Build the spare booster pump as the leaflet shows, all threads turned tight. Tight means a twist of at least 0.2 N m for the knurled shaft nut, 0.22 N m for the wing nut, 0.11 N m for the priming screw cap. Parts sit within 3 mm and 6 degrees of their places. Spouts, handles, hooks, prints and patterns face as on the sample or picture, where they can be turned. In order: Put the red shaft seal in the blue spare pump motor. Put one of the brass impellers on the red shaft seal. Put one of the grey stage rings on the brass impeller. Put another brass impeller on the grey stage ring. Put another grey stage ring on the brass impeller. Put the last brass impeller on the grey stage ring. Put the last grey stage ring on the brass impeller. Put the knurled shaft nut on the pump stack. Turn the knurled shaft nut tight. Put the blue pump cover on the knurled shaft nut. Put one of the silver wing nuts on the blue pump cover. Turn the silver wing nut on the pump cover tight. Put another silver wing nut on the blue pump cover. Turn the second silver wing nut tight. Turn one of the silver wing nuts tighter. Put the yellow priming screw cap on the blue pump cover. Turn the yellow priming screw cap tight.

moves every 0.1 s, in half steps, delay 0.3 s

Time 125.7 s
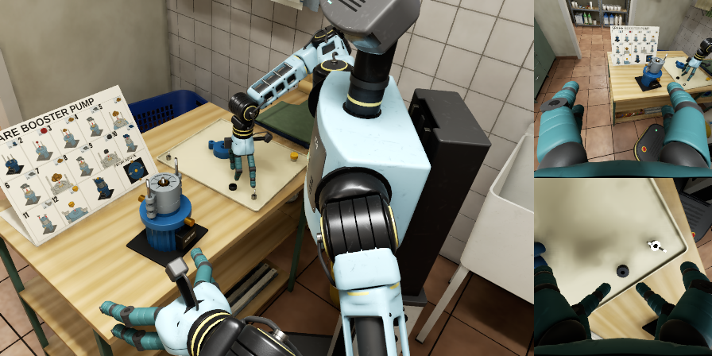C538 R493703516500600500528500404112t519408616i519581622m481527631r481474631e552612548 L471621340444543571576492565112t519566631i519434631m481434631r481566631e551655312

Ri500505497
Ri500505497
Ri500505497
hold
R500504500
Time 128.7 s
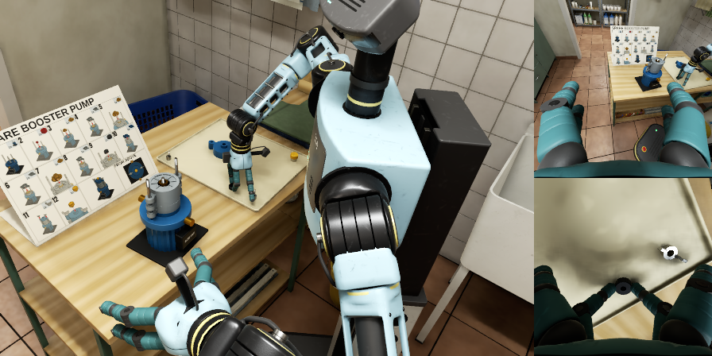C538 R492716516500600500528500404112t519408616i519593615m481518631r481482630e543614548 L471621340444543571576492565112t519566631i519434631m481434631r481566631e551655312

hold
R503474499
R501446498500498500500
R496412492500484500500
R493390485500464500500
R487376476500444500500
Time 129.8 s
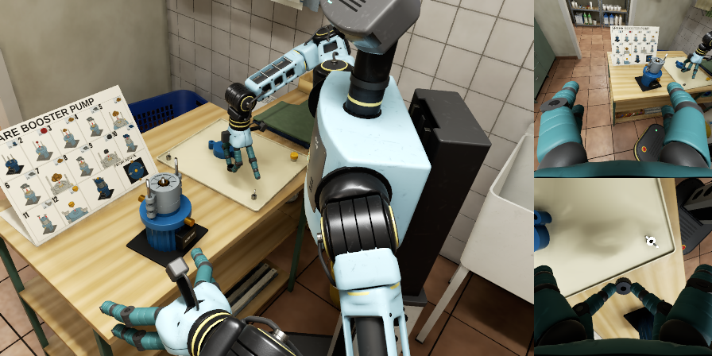C538 R489689511499600500560501420112t518408616i519593615m481518631r481483630e552610548 L471621340444543571576492565112t519566631i519434631m481434631r481566631e551655312

R471424456500390500500
R471436456500388500500
R472446454501390498500
R471454456501390498500e434486494 Le500498500
R471462456500390500500
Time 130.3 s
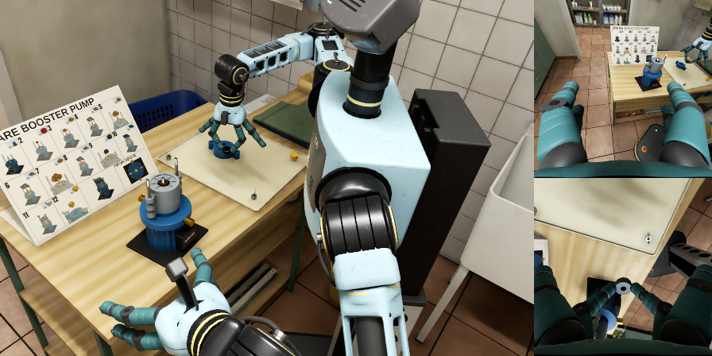C538 R483668502499600501599501487112t518408616i519593615m481518631r481483630e542609548 L471621340444543571576492565112t519566631i519434631m481434631r481566631e551655312

R471466456500390500500
R473470457498392499500
R473474457498392499500
R473478457498392499500
R473482457500390500500e442486478
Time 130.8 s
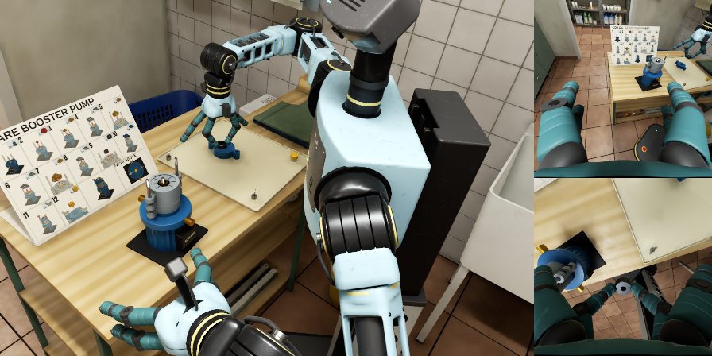C538 R476659492500600501575499567112t518408616i519593615m481518631r481483630e528606546 L471621340444543571576492565112t519566631i519434631m481434631r481566631e551655312

R473484457500390500500e445484476
R471486456499390502500e449482476
R471488456499390502500e450488474
R473490457500392500500
R473492457500392500500
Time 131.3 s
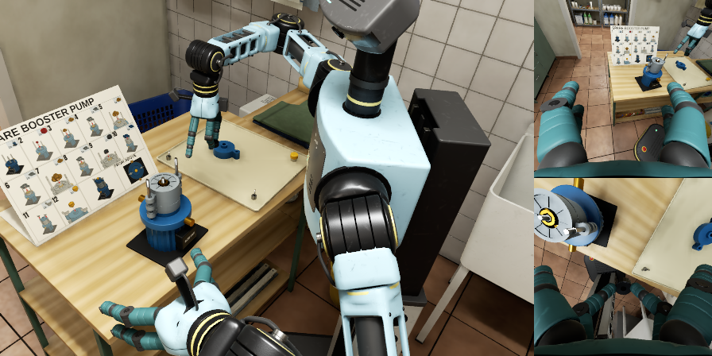C538 R469654482500600501500499600112t518408616i519593615m481518631r481483630e515603541 L471621340444543571576492565112t519566631i519434631m481434631r481566631e551655312

R473494457498392499500
R473496457498390499500
R473498457500390500500
R473500457499390502500e458496464
R471500456499390502500e461492465
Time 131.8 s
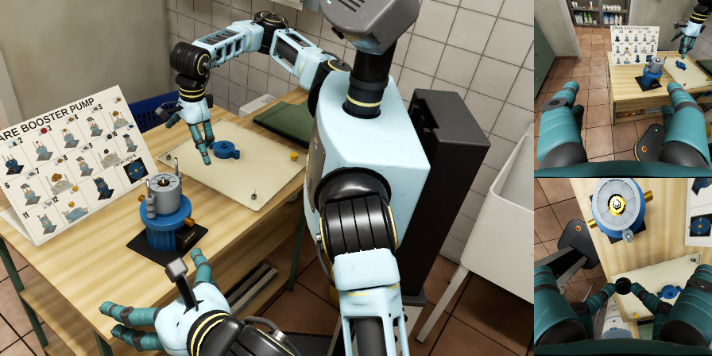C538 R462653472500600501425500566112t518408616i519593615m481518631r481483630e504602535 L471621340444543571576492565112t519566631i519434631m481434631r481566631e551655312

R470500458500390500500
R472502458500392500500
R472504458498392499500
R474504459498398499500
R480504467500416500500
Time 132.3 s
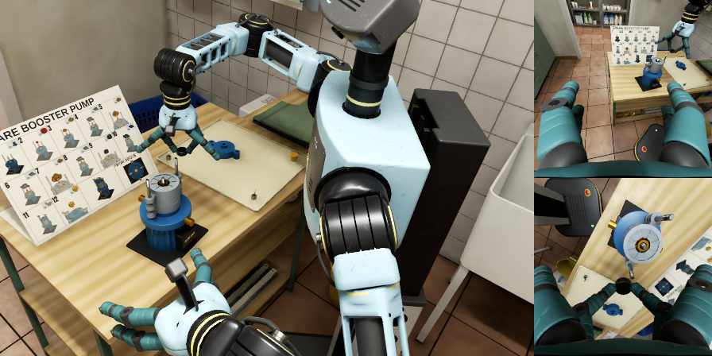C538 R455653461500600501402500479112t518408616i519593615m481518631r481483630e495602526 L471621340444543571576492565112t519566631i519434631m481434631r481566631e551655312

R486502478499440502500
R495500490499468502500
R499498497499486502500
hold
hold
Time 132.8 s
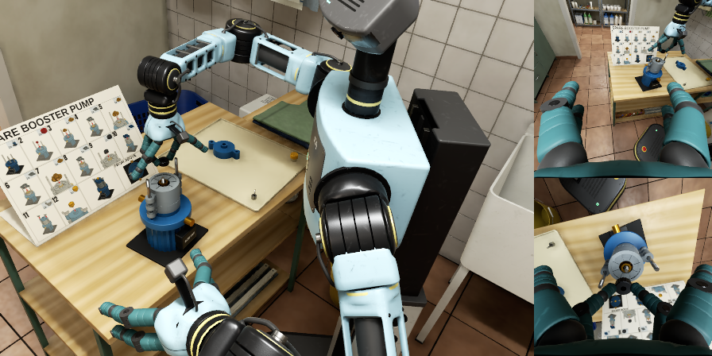C538 R450654455500600501428501430112t518408616i519593615m481518631r481483630e489603520 L471621340444543571576492565112t519566631i519434631m481434631r481566631e551655312

hold
R504500501
R504502501
R504516501
R504532501
R504540501
R502540501
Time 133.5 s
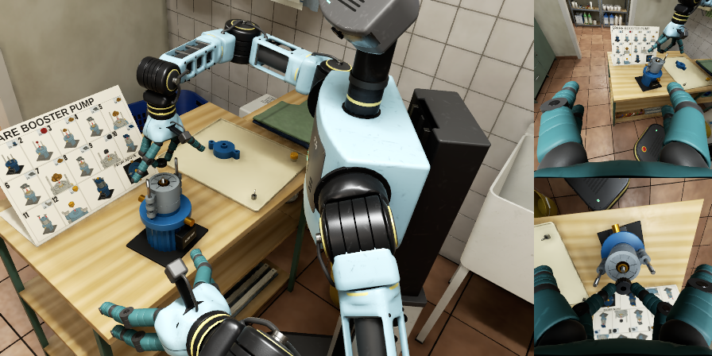C538 R450655454500600501431500428112t518408616i519593615m481518631r481483630e489603520 L471621340444543571576492565112t519566631i519434631m481434631r481566631e551655312

R502534501
R502526501
R503518503
R503516503
R503514503
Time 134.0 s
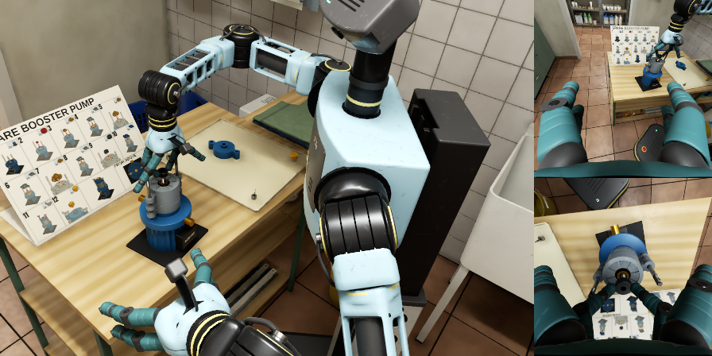C538 R450662454500600501431500428112t518408616i519593615m481518631r481483630e489607520 L471621340444543571576492565112t519566631i519434631m481434631r481566631e551655312

R502512501
R502508501
hold
hold
R495502496500550500500e494494492
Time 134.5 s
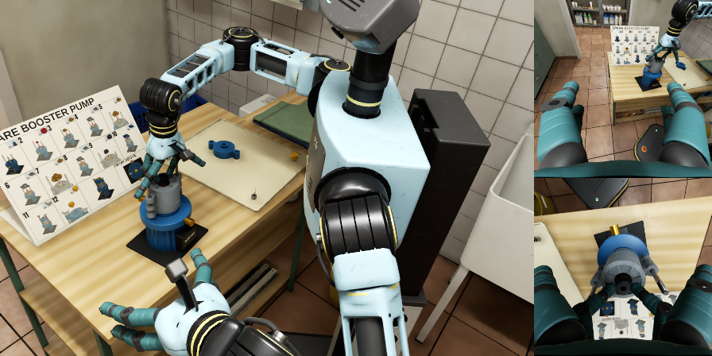C538 R450666454500600501431500428112t518408616i519593615m481518631r481483630e489608520 L471621340444543571576492565112t519566631i519434631m481434631r481566631e551655312

R488500492498598499500
R482500491498632499500
R480500495498640499500
R478500501499642502500
R479500505499642502500
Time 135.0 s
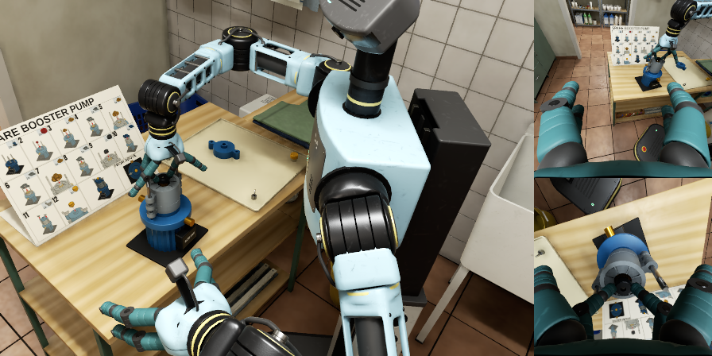C538 R449666453500600501410500456112t518408616i519593615m481518631r481482630e488607519 L471621340444543571576492565112t519566631i519434631m481434631r481566631e551655312

R481500510499642502500e499496497
R482500515499642502500
R487500519499644502500
R490500522499644502500
R496500524499642502500
